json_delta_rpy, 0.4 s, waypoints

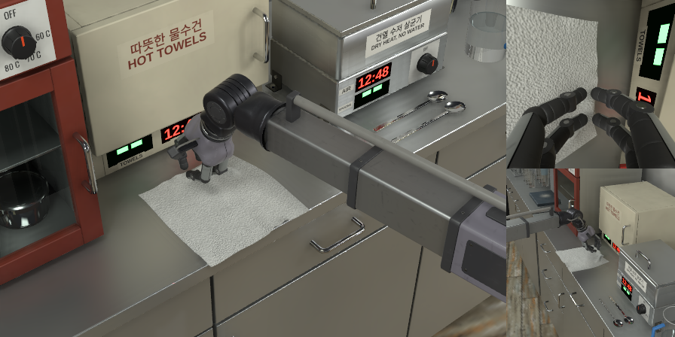R 576 723 897, 35 36 -87, 59 64 50, 4, tips 18 -12 147, 18 8 147, -18 9 146, -18 -12 146. Camera -611 442 1908, 76 11 -64, 14 -99 -1

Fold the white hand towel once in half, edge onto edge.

{"arm": {"position": {"x": 14.1, "y": 11.5, "z": -19.2}, "rotation": {"roll": -7.4, "pitch": 7.5, "yaw": -1.7}, "grip": 0.28, "thumb": {"thumb_x": 0.0, "thumb_y": -14.0, "thumb_z": 0.0}, "index": {"index_x": 0.0, "index_y": 18.0, "index_z": 0.0}, "middle": {"middle_x": 0.0, "middle_y": 17.0, "middle_z": 0.0}, "ring": {"ring_x": 0.0, "ring_y": -14.0, "ring_z": 0.0}}}
